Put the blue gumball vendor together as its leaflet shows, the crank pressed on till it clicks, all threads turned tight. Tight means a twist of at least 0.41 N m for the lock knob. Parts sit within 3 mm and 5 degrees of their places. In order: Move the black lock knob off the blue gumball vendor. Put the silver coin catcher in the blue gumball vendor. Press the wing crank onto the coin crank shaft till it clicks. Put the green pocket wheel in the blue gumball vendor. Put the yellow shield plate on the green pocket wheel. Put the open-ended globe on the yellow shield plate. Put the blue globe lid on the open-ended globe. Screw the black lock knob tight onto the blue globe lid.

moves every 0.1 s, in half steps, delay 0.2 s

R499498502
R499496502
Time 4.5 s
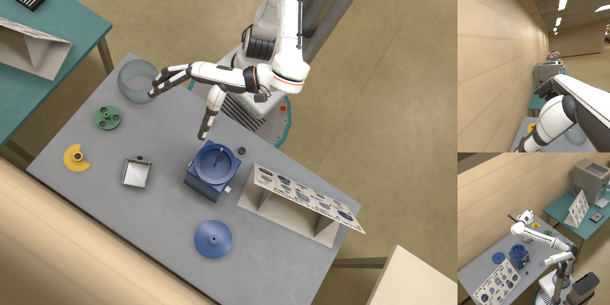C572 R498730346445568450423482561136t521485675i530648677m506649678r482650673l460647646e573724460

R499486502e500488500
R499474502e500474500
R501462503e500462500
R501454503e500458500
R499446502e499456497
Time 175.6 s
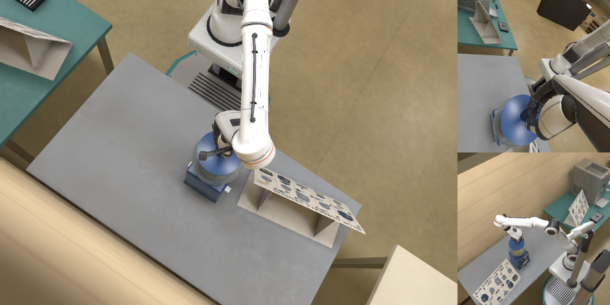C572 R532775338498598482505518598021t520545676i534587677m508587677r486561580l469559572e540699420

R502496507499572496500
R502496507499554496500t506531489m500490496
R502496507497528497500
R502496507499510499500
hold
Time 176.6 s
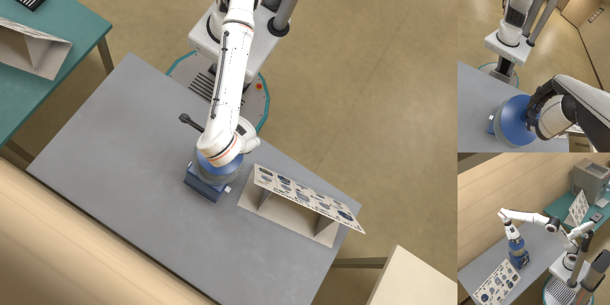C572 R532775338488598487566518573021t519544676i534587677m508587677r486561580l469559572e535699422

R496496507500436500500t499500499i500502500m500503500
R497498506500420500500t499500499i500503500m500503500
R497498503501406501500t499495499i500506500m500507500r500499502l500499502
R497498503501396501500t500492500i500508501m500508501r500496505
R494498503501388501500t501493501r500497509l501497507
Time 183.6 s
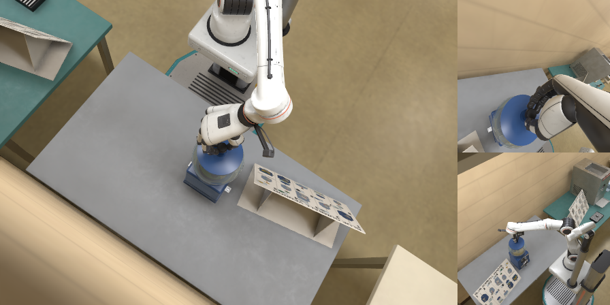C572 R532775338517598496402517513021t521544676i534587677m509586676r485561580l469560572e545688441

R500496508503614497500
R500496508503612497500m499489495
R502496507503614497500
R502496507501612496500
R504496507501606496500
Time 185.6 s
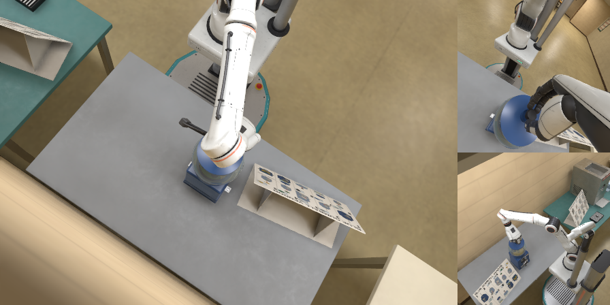C572 R532775339492598485549518585026t520541676i533588677m508588676r485561580l469560572e537699420

R497500503501394501500t500492500i500508501m501508501r500498506
R496500501501390501500t501493501i500507501m501507501r500498505l501497507
R496498501501388501500t501497501r500498509l502496506
R494498500501390501500m500502501l501498507
R496498499501388501500t501501500r500499507l501499506
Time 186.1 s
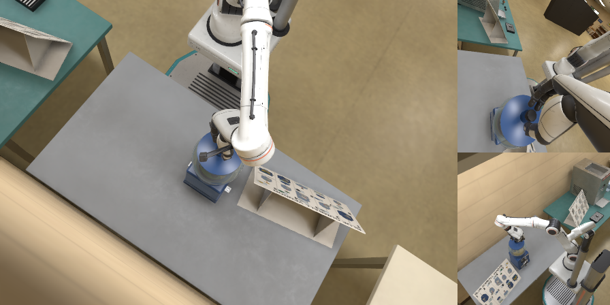C572 R531775339508598483459518589043t520533676i533597678m509597677r485559585l469557577e544695426

R499498499500390500500r500500503l500501504
R500496500499388501500r500500502l501500502
R500496500497388500500
R501496499497388500500
R501498499497394500500
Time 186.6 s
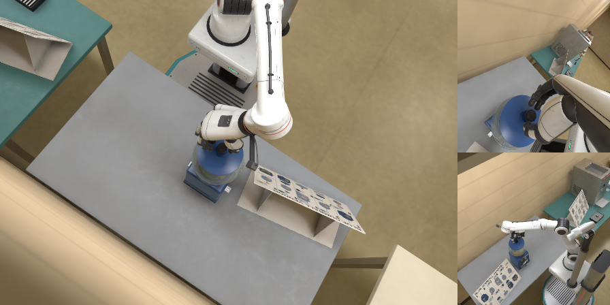C572 R531775338518598501402518498043t521534676i533598678m509599678r486557593l470555584e544687445

R503498497497398500500
R503498500497406497500
R503496500497418497500
R501496501496424499500
R501496501496430499500
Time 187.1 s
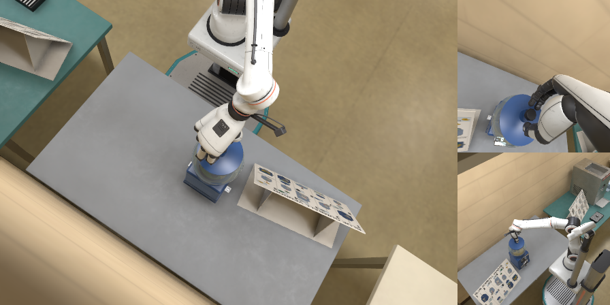C572 R531775338510598516441519421043t521534676i533598678m509599678r486557593l470555584e542684458

R501496501497434497500
R503498500497436497500
R503498500497438497500
R503498503499438496500
R503496503499436496500
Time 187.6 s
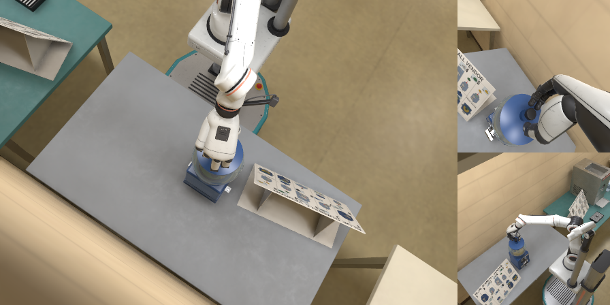C572 R532775338500598518493518402043t521534676i533598678m509599678r486557593l470555584e541684459

R501498501499434496500
R503498503499432496500
R503498503500430497500
R501498504500426497500
R501498504500420497500
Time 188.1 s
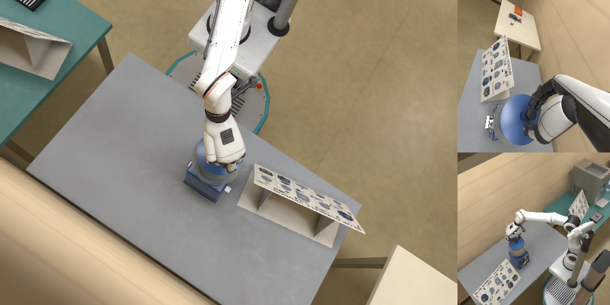C572 R532775338489598514557518420043t521534676i533598678m509599678r486557593l470555584e538685452

R501498504501418496500
R503498506503412497500
R500498506503408497500
R502498507503406497500
R502500507503410497500
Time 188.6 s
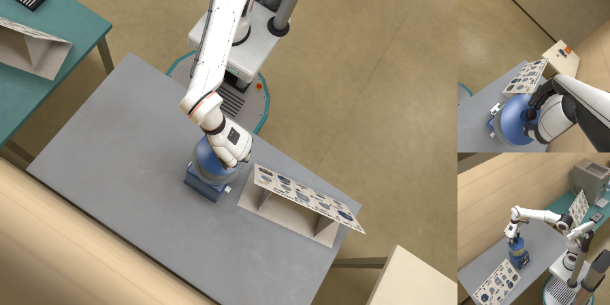C572 R532775338482598501597518487043t521534676i533598678m509599678r486557593l470555584e534690437

R503500506503422500500
R501500504503444500500
R500498503504470499500
hold
hold
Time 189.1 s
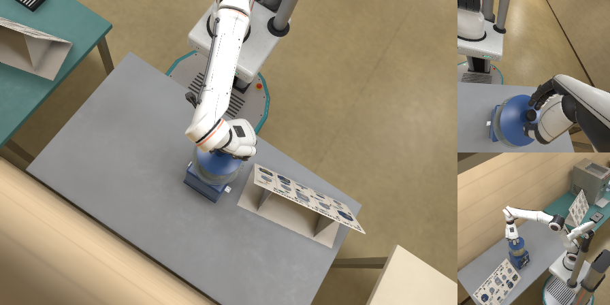C572 R532775339484598491588518545043t521534676i533598678m509599678r486557593l470555584e534696426

hold
Rt500502500i500498500m500498500
R500498503500502500500t500507500i500492500m500492500
R500498503500510500500t500511500i500488500m500488500
R500498503500522500500t500511500i500488500m500488500
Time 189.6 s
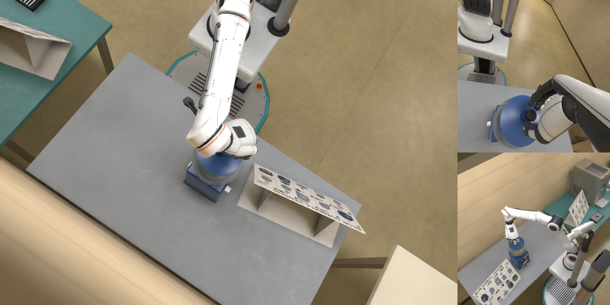C572 R532775339485599492588517545038t521536676i533595678m509596678r486557593l470555584e534696425

R499498501499548501500t500498500i500495500m500494500
R500498500499576501500t501506499i500497499m500497499
R499498499497588500500t503521493i498491496m500491495r500500497l500501497
R496496499496592499500t505536487i497485494m499484492r500500496l501500496
R496496499496590499500t506539485i497483493m499482491r500500496l501501496
